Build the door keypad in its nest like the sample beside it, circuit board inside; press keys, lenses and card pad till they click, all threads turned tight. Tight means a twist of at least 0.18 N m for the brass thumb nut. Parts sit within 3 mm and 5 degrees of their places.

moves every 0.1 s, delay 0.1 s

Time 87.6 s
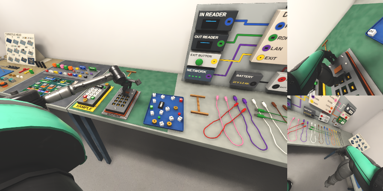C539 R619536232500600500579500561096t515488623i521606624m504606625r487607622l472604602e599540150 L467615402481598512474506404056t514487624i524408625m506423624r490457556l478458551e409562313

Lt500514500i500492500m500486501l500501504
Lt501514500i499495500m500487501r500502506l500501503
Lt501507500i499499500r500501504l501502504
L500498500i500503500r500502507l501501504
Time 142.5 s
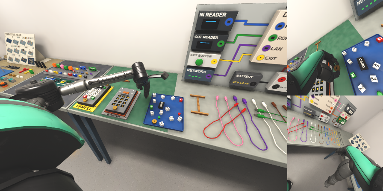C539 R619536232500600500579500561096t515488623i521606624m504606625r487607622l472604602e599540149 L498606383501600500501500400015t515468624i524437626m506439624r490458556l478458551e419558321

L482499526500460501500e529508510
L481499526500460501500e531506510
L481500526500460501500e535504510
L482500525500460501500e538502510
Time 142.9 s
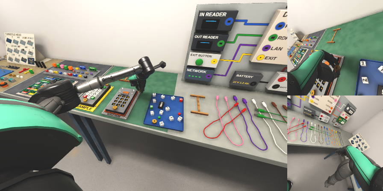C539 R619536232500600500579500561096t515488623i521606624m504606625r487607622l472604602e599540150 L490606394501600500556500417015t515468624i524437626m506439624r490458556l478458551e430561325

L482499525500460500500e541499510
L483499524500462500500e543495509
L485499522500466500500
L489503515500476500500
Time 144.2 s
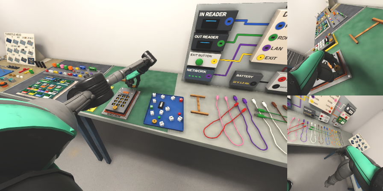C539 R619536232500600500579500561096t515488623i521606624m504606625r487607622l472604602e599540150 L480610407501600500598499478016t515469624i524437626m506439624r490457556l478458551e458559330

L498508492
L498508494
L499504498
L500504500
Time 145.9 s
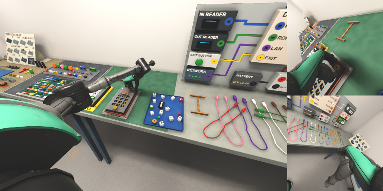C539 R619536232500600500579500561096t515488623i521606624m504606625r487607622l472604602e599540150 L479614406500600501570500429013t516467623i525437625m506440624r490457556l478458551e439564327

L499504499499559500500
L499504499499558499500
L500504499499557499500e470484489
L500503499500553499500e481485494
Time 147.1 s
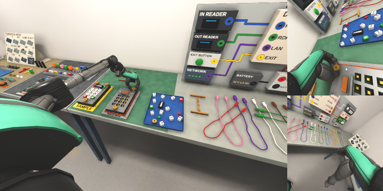C539 R619536232500600500579500561096t515488623i521606624m504606625r487607622l472604602e599540150 L479615407500600500404500471013t516467623i524437625m505440623r490457556l478458551e425558324

L501501502500526500500
L501500501501520500500t501486495i498510497m500505498
L501498499501507501500t500497500i500502500m500501500
L501496497500492501500t500501500i500499500m500499500
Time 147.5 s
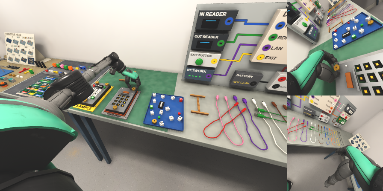C539 R619536232500600500579500561096t515488623i521606624m504606625r487607622l472604602e599540150 L479615407500600500400500501014t516468623i524437625m505440623r490457556l478458551e440556329

L500494496499477500500t500501500i500498500m500498500
L500493496499466499500t500501499i500497499m500498499e450500482
L500493497500461499500i500497500m500498500
L501497497500459500500t500502499m500498499
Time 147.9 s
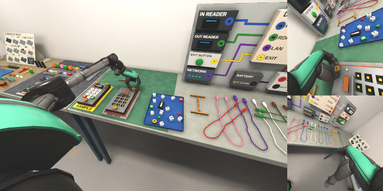C539 R619536232500600500579500561096t515488623i521606624m504606625r487607622l472604602e599540149 L479613406499600500404499472019t516470624i524435625m505437624r490457556l478458551e426558325

L501500498500459500500t500503500m500498500r500500501l500500501
L501501499500458499500m500498500r500501502
L501501500500458499500m500498501
L500501500499457500500r500501502l500500501
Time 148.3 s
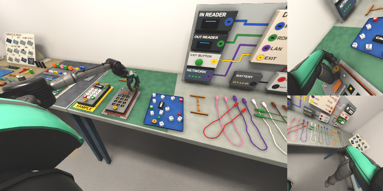C539 R619536232500600500579500561096t515488623i521606624m504606625r487607622l472604602e599540150 L479612406499600500443500418024t516472623i525433625m505434624r490458557l478458552e414555320

L500500500499453500500
L500499501500448500500m501501500l500501501
L501499502501444501500
L501499502500442501500l501501501
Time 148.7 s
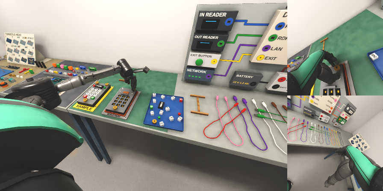C539 R619536232500600500579500561096t515488623i521606624m504606625r487607622l472604602e599540150 L479612406501600499509499400025t516473623i525433625m506433625r490459559l478459553e418556321

L500499502500442501500m500501500
L500499501500443501500t499502501i499501500m500500501r500501507l501502506
L500501501500446501500t499496501i499504500m500503501
L501504501499450500500t500492501m500504501r500501506
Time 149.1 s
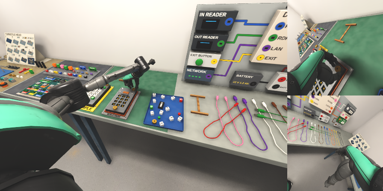C539 R619536232500600500579500561096t515488623i521606624m504606625r487607622l472604602e599540149 L479612406501600501573500432025t515473623i524433625m506434625r490459560l478460555e437562327

L501506500499457500500t500496500i500504500m500505500
L500505499499467501500t500501500i500504500m500505500
Li500504500m500501499
L500502499500508500500t501490498i499502499m500504498r500500499
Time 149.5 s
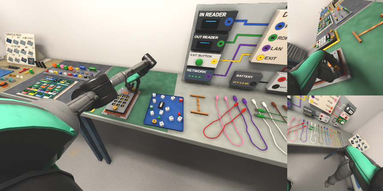C539 R619536232500600500579500561096t515488623i521606624m504606625r487607622l472604602e599540150 L479614406500600500600500491019t515471624i524438625m506437626r490460566l478461559e461560329

L500502499500526500500t502479494i499506498m500509496r500500497l501499498e458511499
L500501498499535500500t503470489i498511496m499514494
L500501497499543500500i498512496r500500497l501499497
L500501498499550500500i498513495m499514493r500500497
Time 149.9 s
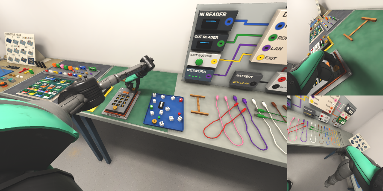C539 R619536232500600500579500561096t515488623i521606624m504606625r487607622l472604602e599540150 L479614406500600500589500454014t517467624i524439625m506438625r490460563l479461557e450562329

L499502497499554500500t500474489l500500498
L499502497499555499500r500500497l500500498e446489486
L499502497500555499500
L499502497500554499500t499475490r500499497l500499498
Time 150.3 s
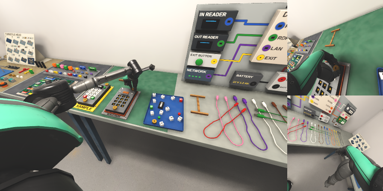C539 R619536232500600500579500561096t515488623i521606624m504606625r487607622l472604602e599540150 L479614406500600500541500409013t517467624i524438625m505438625r490460561l479460555e427561324

L499502498499553499500
L499501498499551499500t499476490m501516493r500499498l500499498e482488493
L499501499500547499500
L499501500501544499500m500517493r500499498l500499498
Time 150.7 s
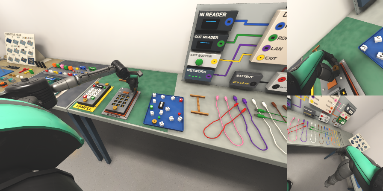C539 R619536232500600500579500561096t515488623i521606624m504606625r487607622l472604602e599540149 L479614406499600499458499409014t515466624i524439625m506436625r490459558l478459552e415556320

L499500500501542499500
L499500500500542499500
L499500501500542500500t502475490i498512496r499498499
L500500502500539500500
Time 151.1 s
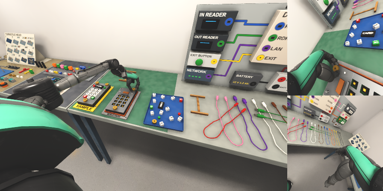C539 R619536232500600500579500561096t515488623i521606624m504606625r487607622l472604602e599540150 L479615406499600500413499450014t514467624i524439624m506436625r490458556l478458551e418557321

L500500502501534500500
L500500502501532500500
L500499502500524500500t501485495i499506498m500509497
L501498501500508500500t500499500i500501500m500501500
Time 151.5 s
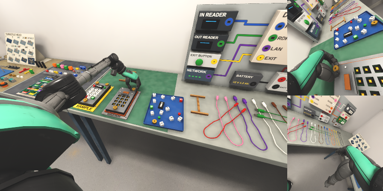C539 R619536232500600500579500561096t515488623i521606624m504606625r487607622l472604602e599540150 L479615406500600500400500497014t515467624i524440625m506437625r490457556l478458551e435558328

L500497500500490501500t500501500i500499500m500499500
L499495499500474501500t499500500i500498500m500498500e454503486
L499493499500465500500t500501499i500497499m500498499
L500495498500461500500i500497500m500498500
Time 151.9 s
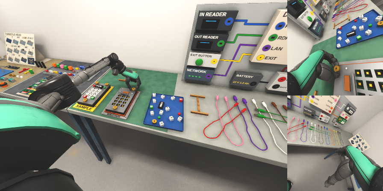C539 R619536232500600500579500561096t515488623i521606624m504606625r487607622l472604602e599540149 L479613406499600500403499477019t514470624i524438625m507435626r490457556l478458551e431558326

L500497499500459500500t500505499i500495500m500496499r500501502l500501501
L501500498500458499500t500505500r500502506l501502505
L501500499500459499500i499497501m500498500r500501504l500501504
L501500499500459499500t501501501r500502506l500501503
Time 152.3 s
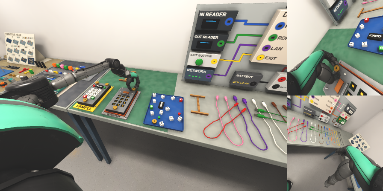C539 R619536232500600500579500561096t515488623i521606624m504606625r487607622l472604602e599540150 L479612406499600500432499427027t514474624i524433625m507431625r490458559l478460554e416555321

L501500500500458500500r500501505l501502503
L500500500500454500500m500501500
L501500501500449500500l501501503
L500499502500445501500r500500502
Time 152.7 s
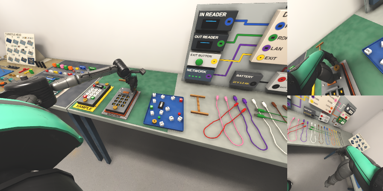C539 R619536232500600500579500561096t515488623i521606624m504606625r487607622l472604602e599540150 L479612405500600500489500401028t515475624i524432626m507431625r490460565l479462557e415555320

L500499502500442501500r500500501
L500499502500442501500l500499501
L501500501499442501500t500498500i500503500m500502500
L501501501499446501500t500495500i500506500m500505500e561502512
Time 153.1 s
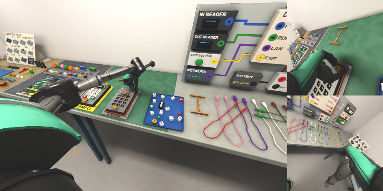C539 R619536232500600500579500561096t515488623i521606624m504606625r487607622l472604602e599540150 L479612406501600501566500425028t515474625i524432626m507431625r490460566l478461559e431560326

L501504500499450501500t500495500i500506500m500505500
L500505500500457500500t500495500i500506500m500505500
L500505499500468500500t500500499m500505500
L500503499500480501500t501492497i499505498m500503498r500500499
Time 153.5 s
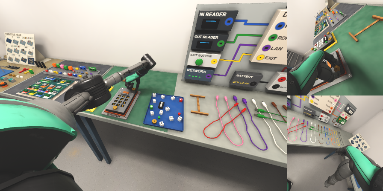C539 R619536232500600500579500561096t515488623i521606624m504606625r487607622l472604602e599540149 L479614406501600501599499483019t515471625i524438626m507437626r490460566l478461559e455560329

L500502499499490501500t502481493i498509496m499507496r500500497l501500498
Lt503471489i498513495m499511494
Lt503475491i498512496r500500497l501499497
Lt503479493i498511496m500510496r500500497
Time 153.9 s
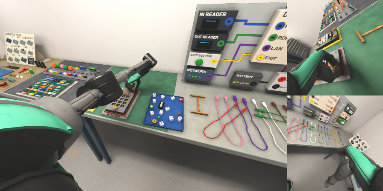C539 R619536232500600500579500561096t515488623i521606624m504606625r487607622l472604602e599540149 L479615406500600500600500496015t515468623i524440625m506438624r490460563l479461558e466557329

L499500500500506499500t502483495i498509497m500508497l501500498
L500500500500518499500t502480493i498510496m499509496r500500497l500500498
L500501499500529500500t502478492i498511496m499510496l500500498
L500501498500535500500t502477492i498512496r500499497l500500498e450509497
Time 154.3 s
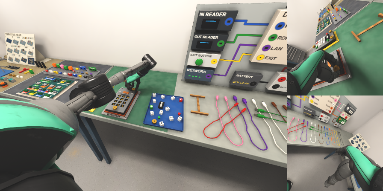C539 R619536232500600500579500561096t515488623i521606624m504606625r487607622l472604602e599540150 L479615406500600500598500479015t515468624i523439625m506438625r490460560l479460555e460559329

L499501498500542500500t503475490i498513495m500512495r500499497l500499498
L499501498499550500500l500499498
L499502497499553500500t502475490i498514495r500499498l500499498
L499502498499554499500e448489487
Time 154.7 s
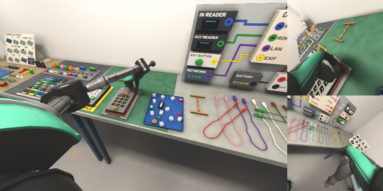C539 R619536232500600500579500561096t515488623i521606624m504606625r487607622l472604602e599540149 L479615406500600500565500424014t516467623i524439625m506438625r490459557l478459552e437562327

L500502498499554499500
L500502497500554499500t501476491r500499499l500499499
L500502498500553499500
L500502498500551499500e482488493
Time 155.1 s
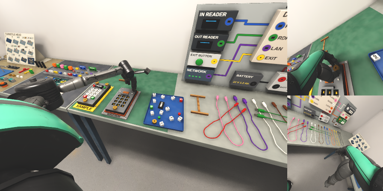C539 R619536232500600500579500561096t515488623i521606624m504606625r487607622l472604602e599540149 L479614406499600500493500400014t515466623i524438625m507436625r490458556l478458551e419557321

L499501499500547499500
L499501499500543499500
L500501500500542499500t503478491m499515493r499499500
L500501500500542499500
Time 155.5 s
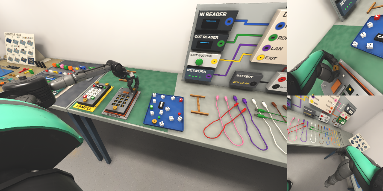C539 R619536232500600500579500561096t515488623i521606624m504606625r487607622l472604602e599540149 L479614406499600500432499426014t514467623i524439625m507436625r490458556l478458551e415554320

L500500501500542500500
L500500501500539500500
L500500501500534499500
L500500502500531500500t503476491m499513495
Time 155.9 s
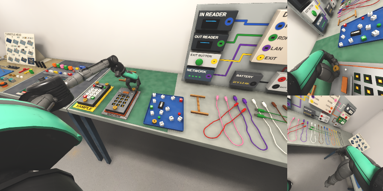C539 R619536232500600500579500561096t515488623i521606624m504606625r487607622l472604602e599540150 L479615406499600500403499476014t514468624i524440625m506437624r490457556l478458551e425558324

L500499501500523500500t502486496i498507498m500507498
L500498500500508500500t500498500i500501500m500501500
L500497500500491501500t499500500i500499500m500499500
L499495500500475501500t499501500i500499500m500498500e458502487
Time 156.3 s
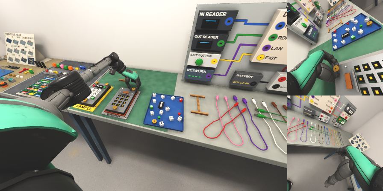C539 R619536232500600500579500561096t515488623i521606624m504606625r487607622l472604602e599540149 L479615406500600499400500499017t515470624i524439626m506437625r489457556l478458551e438556329

L499493499500465500500t500501499i500498499m500498499
L500495498500461499500t500502499i500498499m500497499
L501498498500459499500t500503499i500496499m500496499
L501500498500458499500t500503500i500496500m500497500
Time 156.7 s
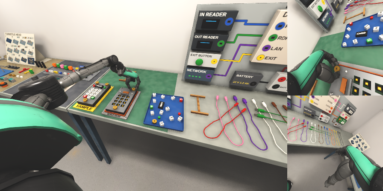C539 R619536232500600500579500561096t515488623i521606624m504606625r487607622l472604602e599540150 L479612406499600499413499451021t514471623i524437625m506434624r489457556l478458551e422556323

L501500499500458500500i500496501m500499501r500500503l500501501
L501500499500459500500t501502501r500502506l501502505
L502499500500459500500r500501504l501502504e502509498
L501500501500454500500r500502506l501502506
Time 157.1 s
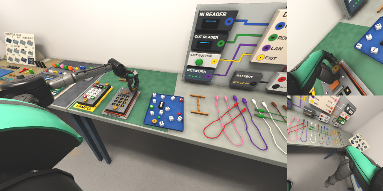C539 R619536232500600500579500561096t515488623i521606624m504606625r487607622l472604602e599540150 L479612405499600500450499414027t514474624i524432625m506431625r490457559l478459552e414553320

L500501501500448500500r500502503
L500499501500444500500r500501503
L500499502500443501500
L500499502500442501500
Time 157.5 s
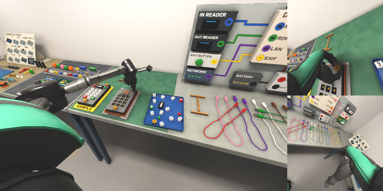C539 R619536232500600500579500561096t515488623i521606624m504606625r487607622l472604602e599540150 L479612406501600500530500405028t515475624i524432626m506431625r490460564l478461558e421559322

L500500501499442501500t500499500i500502500m500502500r500500502l500500502e557504516
L500502500499446501500t500495500i500506500m500505500
L500503501499450501500m500505500
L500505500499457500500t500496500i500506500m500505500
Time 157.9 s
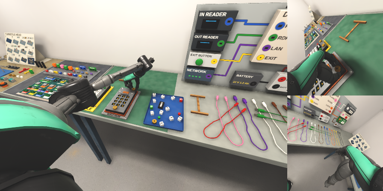C539 R619536232500600500579500561096t515488623i521606624m504606625r487607622l472604602e599540149 L479613406501600501589500455022t515472624i524435626m506435625r490460566l478461560e443562328

L501505499500468500500t500496500i500504500m500505500
L501503499500484501500t501493498i499504498m500503498r500500499l501500499
L500502499499508501500t502482494i498509496m500508496r500500497l501500497
L500502499499526500500t503473489i497513495m499512494
